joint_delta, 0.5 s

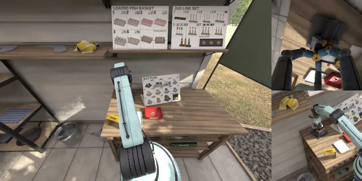R joints 80 54 58 10 67 98, 103 -649 122, 0 0 -100, -100 2 0, 19, tips 0 -17 132, 17 3 132, -13 13 132. Torso joints 256. Base. Head -90 38. Camera -26 123 718, 0 -79 -61, -100 0 0

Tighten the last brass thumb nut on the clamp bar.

R500499504501497507509t500495500i504502500m496502500 B500500500
